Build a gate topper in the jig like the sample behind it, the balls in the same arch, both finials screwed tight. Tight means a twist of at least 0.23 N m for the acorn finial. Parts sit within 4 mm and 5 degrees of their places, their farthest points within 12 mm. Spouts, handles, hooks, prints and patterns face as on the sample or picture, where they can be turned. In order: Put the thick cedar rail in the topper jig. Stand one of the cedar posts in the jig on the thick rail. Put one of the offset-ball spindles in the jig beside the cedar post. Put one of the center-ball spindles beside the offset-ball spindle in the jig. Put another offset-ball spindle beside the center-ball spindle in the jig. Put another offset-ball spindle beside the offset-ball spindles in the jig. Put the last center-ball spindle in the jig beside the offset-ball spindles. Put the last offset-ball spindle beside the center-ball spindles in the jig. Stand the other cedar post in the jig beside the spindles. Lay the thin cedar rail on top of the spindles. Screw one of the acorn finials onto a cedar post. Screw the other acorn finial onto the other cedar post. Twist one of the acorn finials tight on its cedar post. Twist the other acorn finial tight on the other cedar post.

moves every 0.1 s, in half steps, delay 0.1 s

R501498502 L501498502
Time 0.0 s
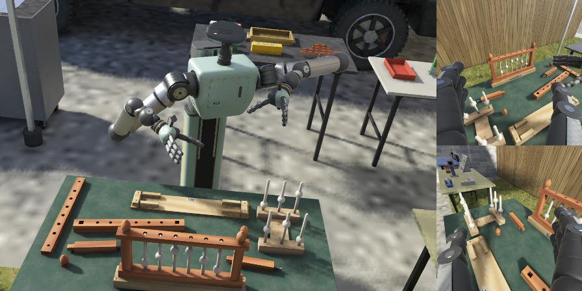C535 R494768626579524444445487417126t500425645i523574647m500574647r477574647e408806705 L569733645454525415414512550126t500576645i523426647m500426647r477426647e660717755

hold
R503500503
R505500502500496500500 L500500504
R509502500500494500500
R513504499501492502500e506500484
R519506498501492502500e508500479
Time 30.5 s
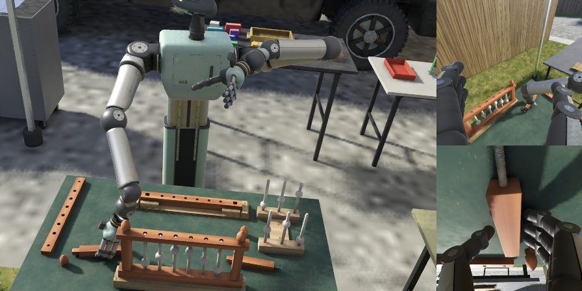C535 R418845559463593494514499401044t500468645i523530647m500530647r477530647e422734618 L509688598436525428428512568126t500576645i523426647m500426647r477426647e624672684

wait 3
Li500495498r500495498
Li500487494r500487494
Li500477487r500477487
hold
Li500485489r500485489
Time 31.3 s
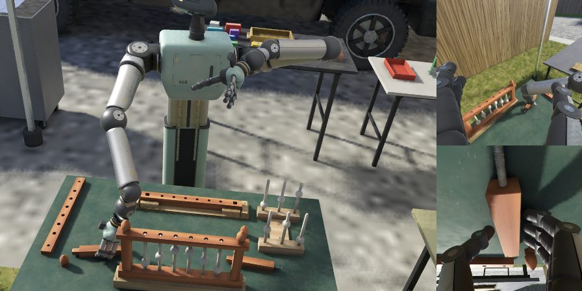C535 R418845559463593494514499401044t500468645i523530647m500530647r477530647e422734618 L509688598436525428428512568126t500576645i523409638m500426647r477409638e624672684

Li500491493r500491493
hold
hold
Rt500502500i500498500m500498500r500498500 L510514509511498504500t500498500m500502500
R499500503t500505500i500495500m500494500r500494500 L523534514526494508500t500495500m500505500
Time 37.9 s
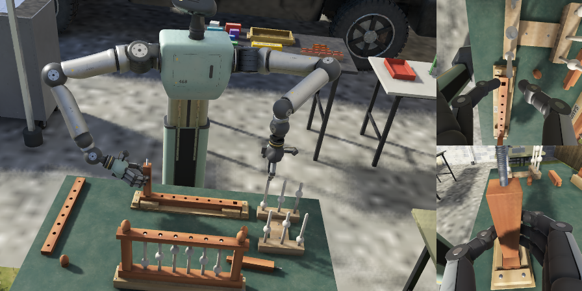C535 R448817636593536494495498400026t500477644i523520646m500520646r477520646e353722672 L579793629500600501496501400026t500523645i523397629m500479646r477397629e627691676

R499516503
R497512503499502503500i500484495r500483494
R499512503
hold
Rt500524490i500488496m500486496r500487496 L498502501
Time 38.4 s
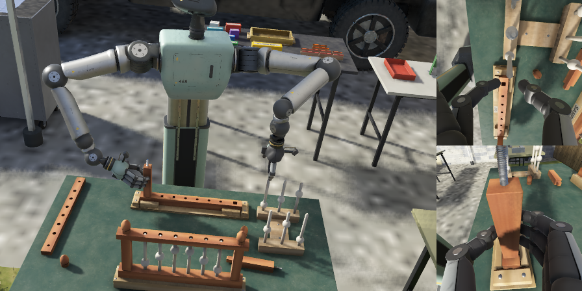C535 R448817636593536494494497400025t500477644i523520646m500520646r477520646e353723671 L579793629500600501496501400026t500523645i523397629m500479646r477397629e626691676

Rt500508498i500496499m500495499r500495499 L500516500
R498510501t500499500i500501500m500501500r500501500 L500534500
R498508501 L500556500
R499506503i500501500m500501500r500501500 L500572500
R501500502t500500499i500501500m500501500r500501500 L501582502e497550484
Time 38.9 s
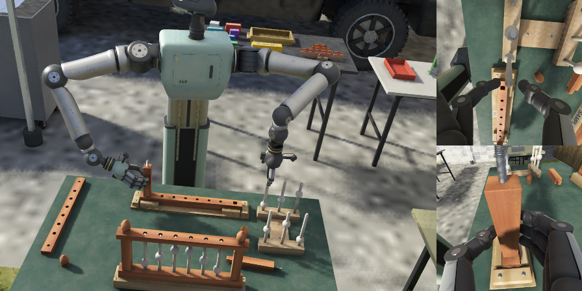C535 R448818636593537494494498400030t500474644i523522646m500522647r477522647e353723671 L579804629500600501496501400026t500523645i523397629m500479646r477397629e626697673

R499496503t500498500i500503500m500503500r500503500 L501576502
R499494503t500493500i500507500m500508500r500508500 L502562504
R499494503t500492501i500507500 L501544502498502501500
R488492503t500495501 L499532503
R473488503t500499500 L499524503
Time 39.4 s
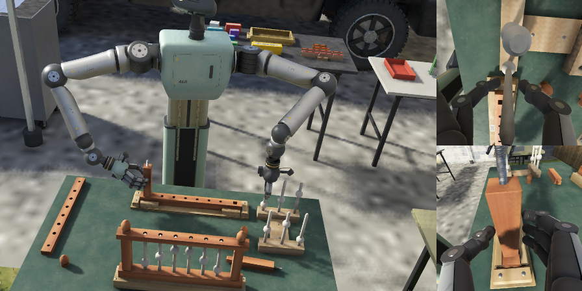C535 R447817636593537493494498400044t500468645i523529647m500529647r477529647e353722672 L579820629500600501495501400026t500523645i523397629m500479646r477397629e624706670

R456482504t500501500 L501514502
R448476505
R454480505
R471486504
R486492502 L501498502
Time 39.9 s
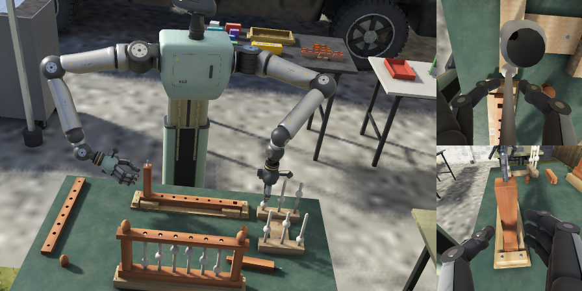C535 R436813637593537493494498400044t500468645i523530647m500530647r477530647e350716679 L579822629500600501495501400026t500523645i523397629m500479646r477397629e624707670

hold
hold
hold
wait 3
R500500504
hold
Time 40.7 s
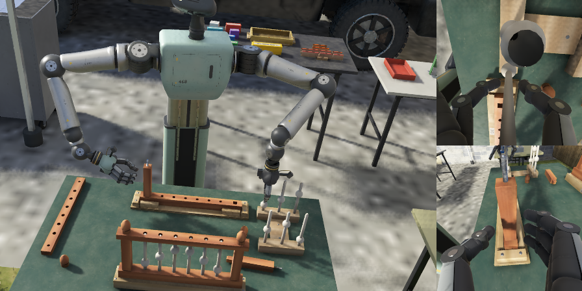C535 R435812637593537493494498400044t500468645i523530647m500530647r477530647e350716680 L579822629500600501495501400026t500523645i523397629m500479646r477397629e624707670

hold
hold
R493502490492496506500t500497500i500503500m500503500r500503500 L501500502t500496500m500502501
R485506476480492513500 L501502502t500495500m500504501
R475508458468488523500r500503500 Lt500495500
R468510446458482529500 Lt500495500m500506500
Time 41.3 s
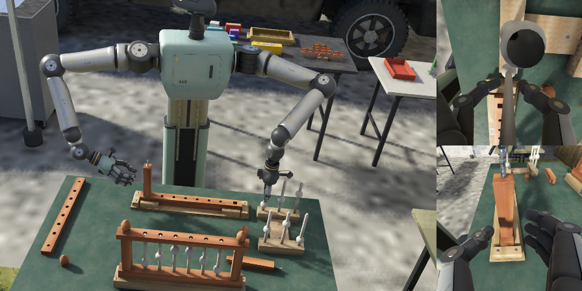C535 R432814634590543493498488401048t500467645i523532647m500532647r477532647e350715680 L579822629500600501495501400021t500520645i523397629m500481647r477397629e624707670

R463512440454478534500 Lt500495500m500506500
R462514438454474534500 Lt500495500m500506500
R462514438454472535500 Lt500495500m500506500
R464514437457470536500 Lt500495500m500501499
R463514435460466537500 Lt500497499i500501501m500507497r500501501
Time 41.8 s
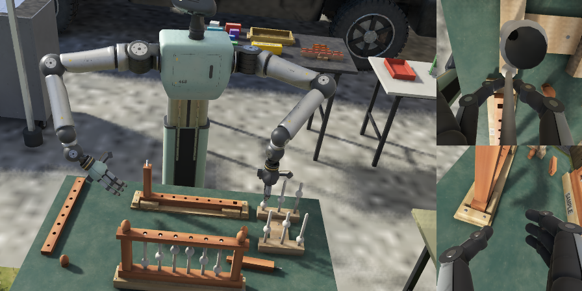C535 R422818617575565489529453417049t500466645i523532647m500533647r477533647e350714676 L579822629500600501495501400010t500514645i523397629m500487648r477397629e624707670

R464514437462464538500 Lt500492496i500505504m500516493r500505504
R461514436462462538500 Lt500487493i500506505m500524488r500506505
R462516438467462539500 L501496502t500486493i500506505m500525488r500506505
R463516435469460538500e522500445 L501478502i500506505r500506505
R464516437471456539500e525498443 L499456503i500506505r500506505
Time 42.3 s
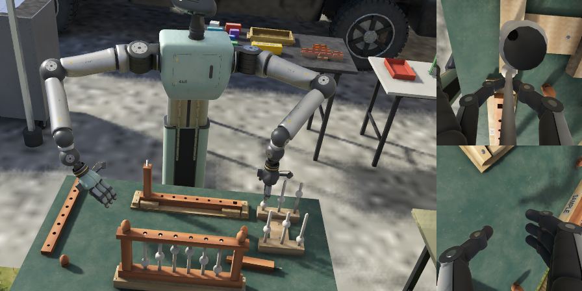C535 R410823599553584486571448452049t500466645i523533647m500533647r477533647e354715665 L579821629500600501495501400007t500512645i523403634m500488647r477403634e624707670

R464514437474456540500 L495426502i500507505r500507505
R463516440478454540500 L486406502i500507504r500507504e501456508
R462514438480454539500 L454418505i500506504r500506504e486458484
R464516437483454540500 L421444509i500506504r500506504e466470454
R465516439488454538500 L400472507i500506503r500506503e453484433
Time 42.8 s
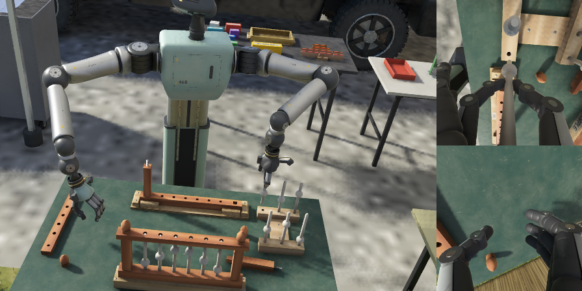C535 R399828581526595484596473498049t500466645i523533647m500533647r477533647e363716650 L572802630500600500495500400007t500513645i523413641m500488647r477413641e623697669

R465514441492456536500 L391490506i500503501r500503501e439494422
R474512457493466529500 L390498509e432500421
R484506474495476519500 L390496509i500503501m500523489r500503501e425502424
R493500488498488510500 L389496512i500505502r500505502e415504426
L390496513e411504432
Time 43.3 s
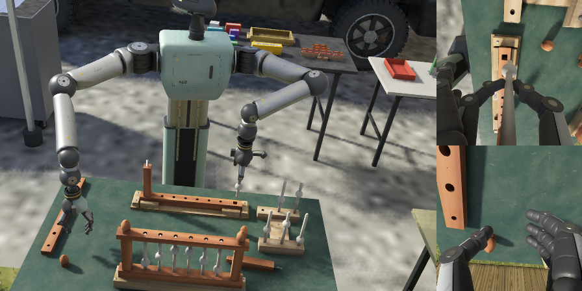C535 R391831569506598483595499530049t500466645i523533647m500533647r477533647e371716640 L543800631500600500495501400007t500513645i523419643m500488647r477419643e603696648

L391496511
L390498509
L391498506
L392498508
L390496509e389488466
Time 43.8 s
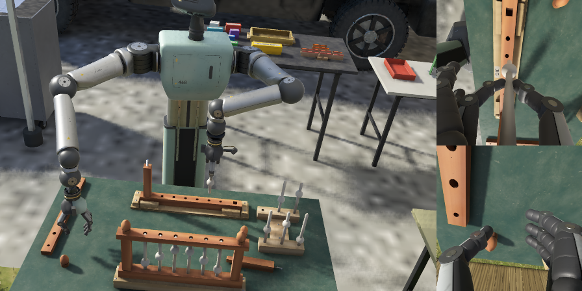C535 R391832569506598483595500530049t500466645i523533647m500533647r477533647e371716640 L513799633501600500495500400007t500513645i523422645m500488647r477422645e577698634

L388496510e384476475
L392496508498498501500e388486484
L393498510
L395496509
L401496509
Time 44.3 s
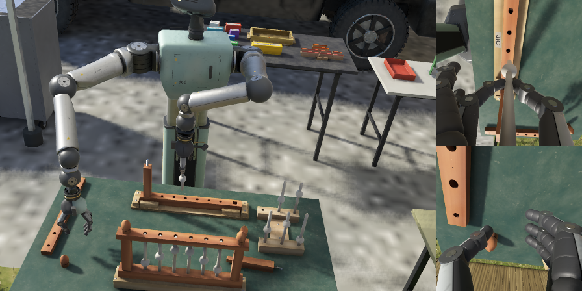C535 R391831569506598483595500530049t500466645i523533647m500533647r477533647e371716640 L483799635501600500496500400007t500513645i523422645m500488647r477422645e546696630

L424496507
L449498507
L476498504
hold
hold
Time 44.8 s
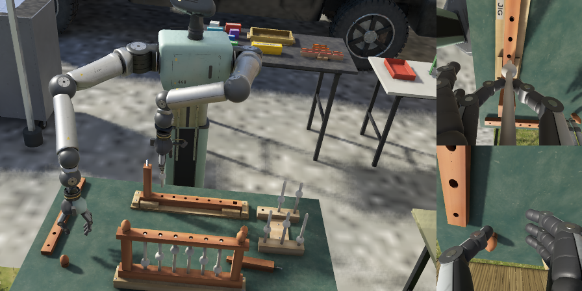C535 R391831569506598483595500530049t500466645i523533647m500533647r477533647e371716640 L467799636500600500496500400007t500513645i523422645m500488647r477422645e535698631

hold
hold
hold
L502518504
L502538504
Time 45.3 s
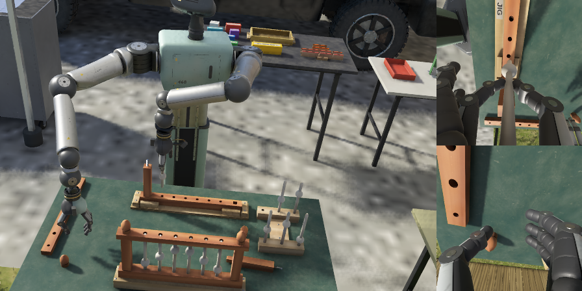C535 R391831569506598483595500530049t500466645i523533647m500533647r477533647e371716640 L467800636500600500496500400007t500513645i523422645m500488647r477422645e535699631

L501548502501500502500
L501548502
L502538504
L502526504500500500500
L503516501
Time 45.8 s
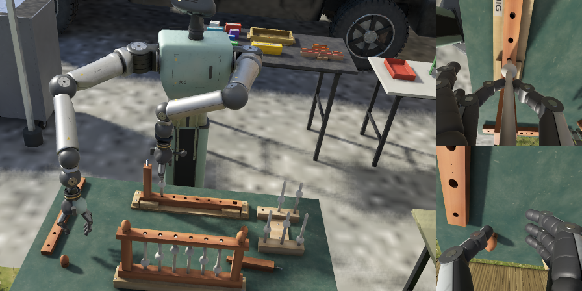C535 R391831569506598483595500530049t500466645i523533647m500533647r477533647e371716640 L467811636500600500496500400007t500513645i523422645m500488647r477422645e533706631

L503514503
hold
L501502502
hold
hold
L501514502
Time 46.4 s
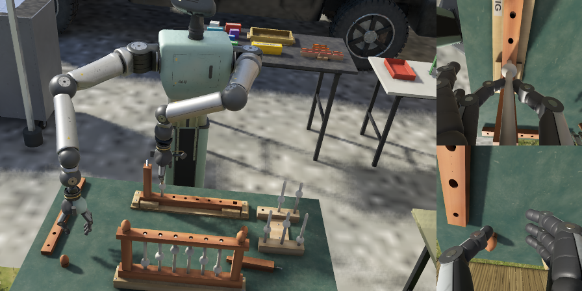C535 R391831569506598483595500530049t500466645i523533647m500533647r477533647e371716640 L467813636500600500496500400007t500512644i523422645m500488647r477422645e533707631

L501526502
L501534502
R501498502 L501536502
L503536503e501540502
L503532503e505538502
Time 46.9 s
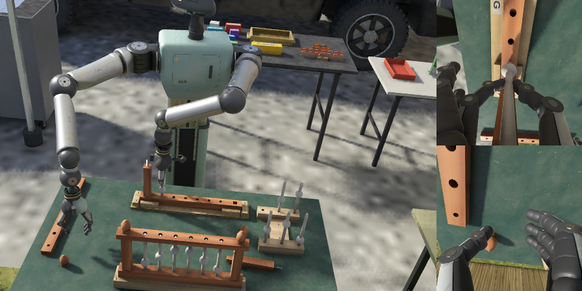C535 R391831569506598483595500530049t500466645i523533647m500533647r477533647e371716640 L467819636500600500496500400006t500512644i523422645m500488646r477422645e532712632

L503526503e499530503
hold
hold
hold
L503522503t500490496m500518492
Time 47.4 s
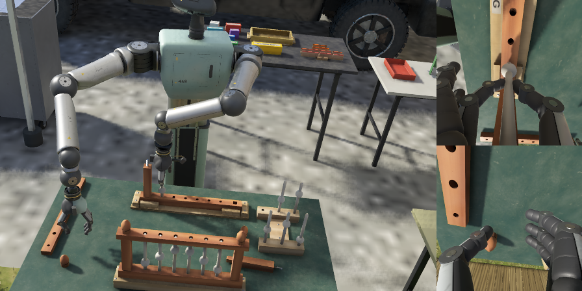C535 R391831569506598483595500530049t500466645i523533647m500533647r477533647e372716639 L467819636500600500496500400006t500512644i523422645m500488646r477422645e532714632

L503516503t500497499m500507498
L503512503t500501500m500500501
L503506503m500499500
L503502503t500501500
L503494503t500501500
L503478503t500503500m500498500
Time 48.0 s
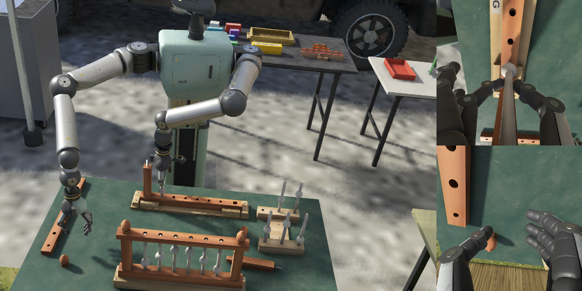C535 R391832569506598483595500530049t500466645i523533647m500533647r477533647e371716640 L467819636500600500496500400011t500514644i523422645m500486647r477422645e533713632

L503456503t500508500i500492496m500493499r500492496
L503426503t500508500i500486493r500487493
L503404503i500486492m500495500r500486492e506426499
L503396503i500487491r500487491e506406504
L510396498t500501501i500489491r500489492e510402509
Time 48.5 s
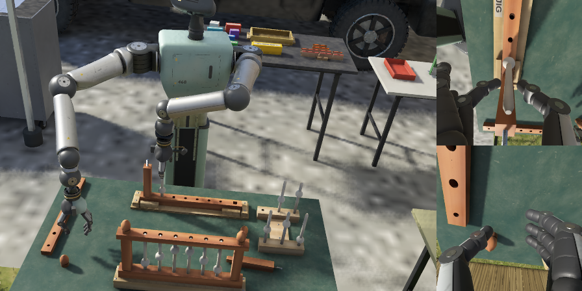C535 R391831569506598483595500530049t500466645i523533647m500533647r477533647e371716640 L468802636500600500496500400025t500522644i523408638m500479646r477409638e536698631

L543434483i500491493r500492494e536426506
L576470464r500495496e568456501
L598496455r500497497e589484498
L602502453
L601502456r500498499
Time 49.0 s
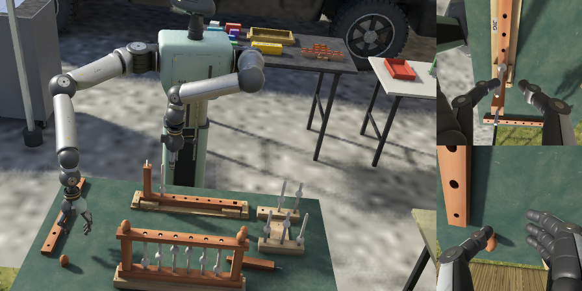C535 R391831569506598483595500530049t500466645i523533647m500533647r477533647e371716640 L484790628499600500496500400026t500523645i523398629m500479647r477399630e554687632

L599502457
L596502456
L596502456
L598502455e565492519
L601502456e562496521
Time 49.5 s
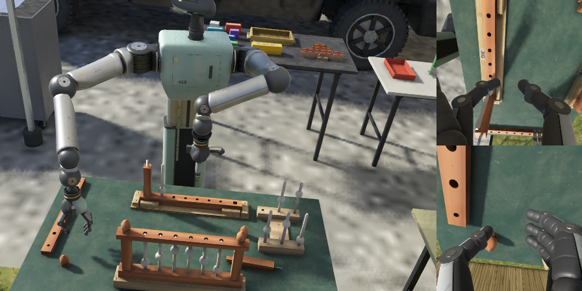C535 R391831569506598483595500530049t500466645i523533647m500533647r477533647e371716640 L510791615499600501496501400026t500523645i523398629m500479647r477397629e575685636

L601502456499500498500e562508521
L597502457
L598502455
L596502456
L597502457
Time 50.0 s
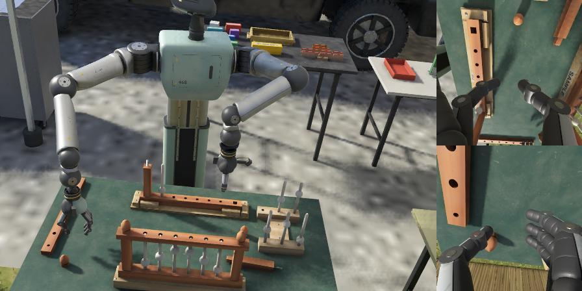C535 R391831569506598483595500530049t500466645i523533647m500533647r477533647e371716640 L536792602500600501496501400026t500523645i523398629m500479647r477397629e591687642

L601500456
L596500456
L598502455e515500509
L598502455
L594504456e510518502
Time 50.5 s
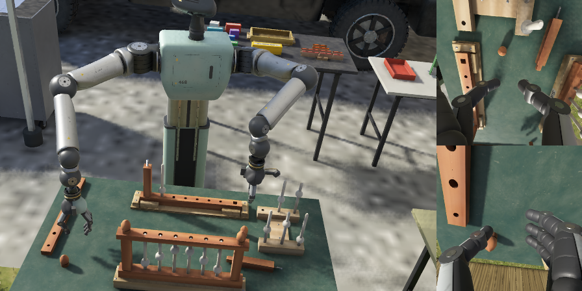C535 R391831569506598483595500530049t500466645i523533647m500533647r477533647e371716640 L562792589500600501496501400026t500523645i523398629m500479647r477397629e598687646

L579522465e507540495
L558542477
L530564489
L510578498
L502578504
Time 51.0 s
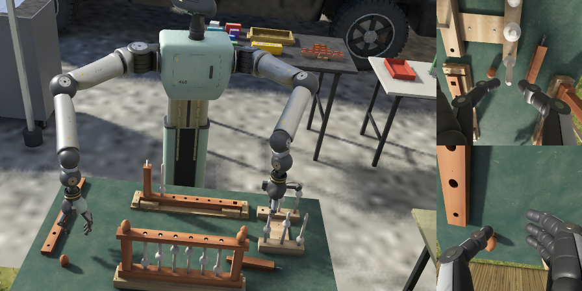C535 R391831569506598483595500530049t500466645i523533647m500533647r477533647e371716640 L578804581500600502496502400026t500523645i523398629m500479647r477397629e598698644

L499568503
L499548503
L502532504
L502516504
hold
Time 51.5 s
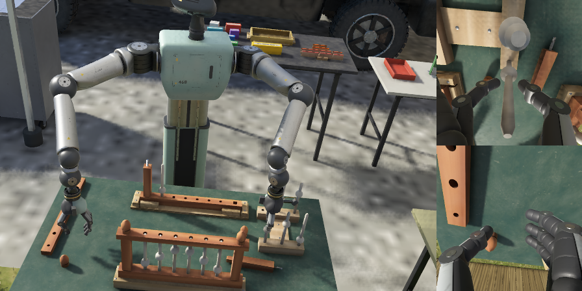C535 R391831569506598483595500530049t500466645i523533647m500533647r477533647e371716640 L577818581500600501496501400026t500523645i523398629m500479647r477397629e596706642

hold
Lt500497500m500502500
L501500502t500494500m500505500
hold
Lt500494500m500505500
Lt500494500m500505500
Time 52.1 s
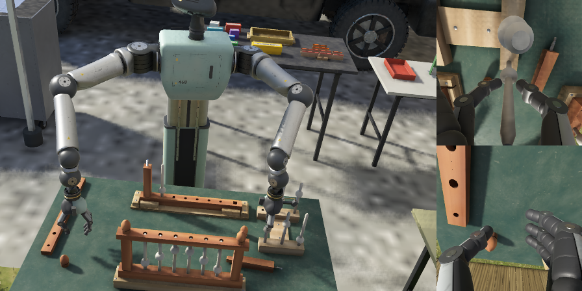C535 R391831569506598483595500530049t500466645i523533647m500533647r477533647e371716640 L577818581500600501496501400017t500518645i523398629m500483647r477397629e596706642

Lt500494500m500505500
Lt500494500m500505500
Lt500497499m500504499
Lt500493496i500503503m500513494r500502502
L502496504t500488494i500506505m500521490r500506505
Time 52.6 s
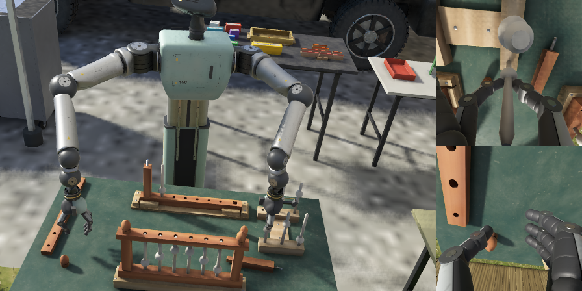C535 R391831569506598483595500530049t500466645i523533647m500533647r477533647e371716640 L577818581500600501496501400008t500513645i523398630m500487647r477398629e596706642

L502480504t500486493i500506505m500522489r500507506
L502458504t500485493i500506505r500507505
L496438506i500506505m500522490r500506505
L487428510i500507505r500507505
L457448527t500486494r500507504
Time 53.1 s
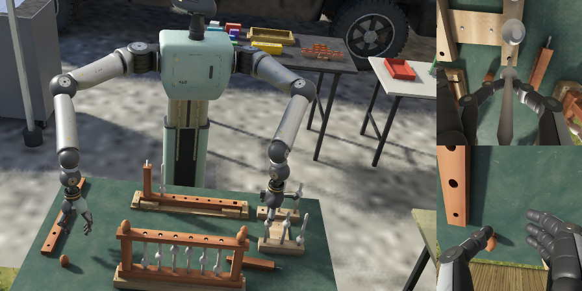C535 R391831569506598483595500530049t500466645i523533647m500533647r477533647e371716640 L576807582500600501496501400006t500512645i523408638m500488646r477407637e599699644

L425470544r500504503
L408486554i500504502
L406488554
L404490555i500505503
L404490555500500500500i500505503
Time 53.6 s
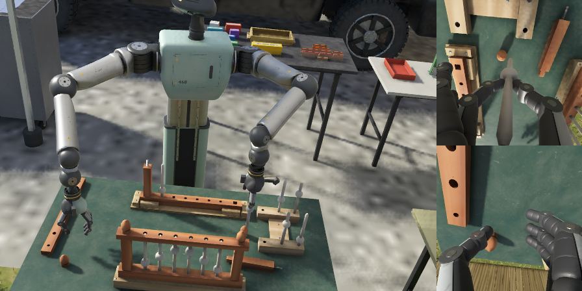C535 R391831569506598483595500530049t500466645i523533647m500533647r477533647e371716640 L553802595500600500496500400006t500512645i523414641m500488646r477411640e598696644

L404490555
L406490554
L405490557
L407490556e449496474
L405490557
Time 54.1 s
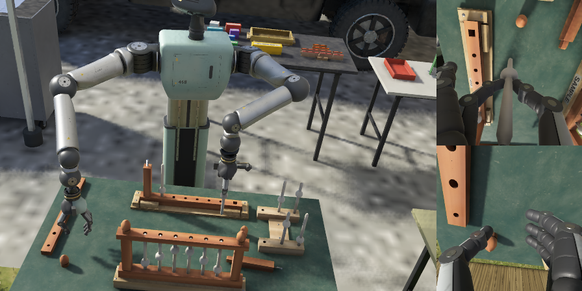C535 R391831569506598483595500530049t500466645i523533647m500533647r477533647e371716640 L527799610501600500496500400006t500512645i523418644m500488646r477411640e587696638

L404488555
L406490554e425500474
L404490555e413482477
L406490554e413478481
L408490554
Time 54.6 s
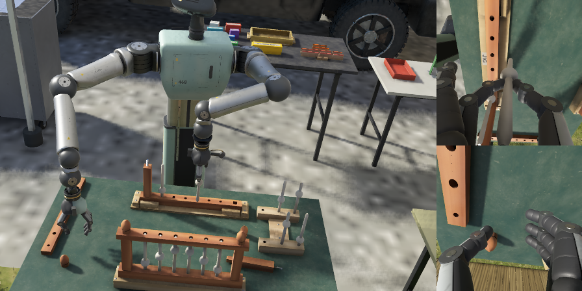C535 R391832569506598483595500530049t500466645i523533647m500533647r477533647e371716640 L501797624501600500496500400006t500512645i523418644m500488646r477411640e566693632

L408488554
L416490552
L433492541
L455494526e451488502
L480496515e473484503
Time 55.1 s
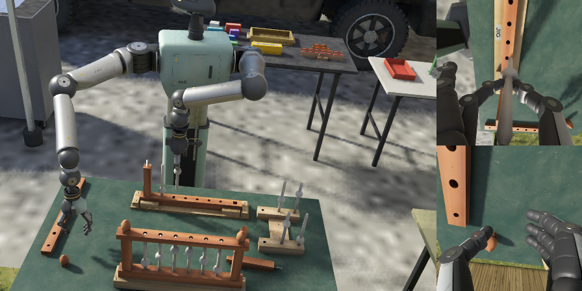C535 R391832569506598483595500530049t500466645i523533647m500533647r477533647e371716640 L481795636501600500496500400006t500512645i523418644m500488646r477411640e547693631

hold
L503498503
hold
L501502502
L501518502503500501500
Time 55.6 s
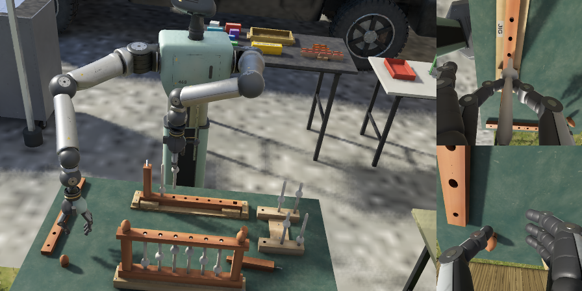C535 R391831569506598483595500530049t500466645i523533647m500533647r477533647e371716640 L480795636501600500496500400006t500512645i523418644m500488646r477411640e546692631

L501536502
L503548501504500500500
L502550499504500500500
L503540501
L502526504
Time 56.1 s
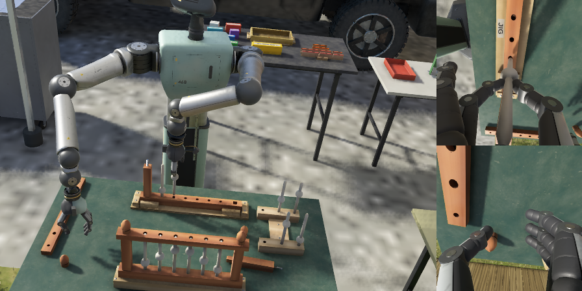C535 R391832569506598483595500530049t500466645i523533647m500533647r477533647e371716640 L480807636501600504496504400006t500512645i523418644m500488646r477411640e545700630

L502516504
L502514504
hold
hold
hold
L503514501
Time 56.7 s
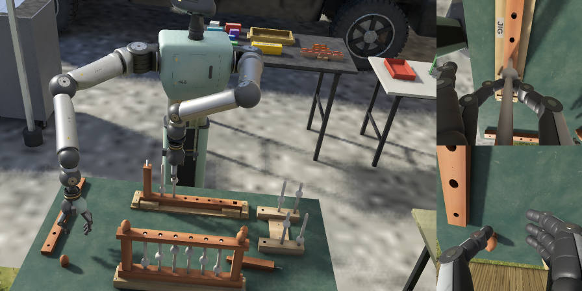C535 R391831569506598483595500530049t500466645i523533647m500533647r477533647e371716640 L480809636500600503496504400006t500512644i523418644m500488646r477411640e545702630

L503526501
L503536503
L505540502
L505540502
L505536502
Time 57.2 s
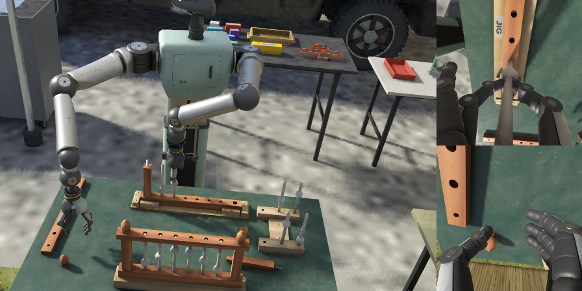C535 R391831569506598483595500530049t500466645i523533647m500533647r477533647e371716640 L480815636500600504496504400006t500511644i523418644m500488646r477411640e544706630

L506528504
L506528504
hold
hold
L505522502t500494498m500512497
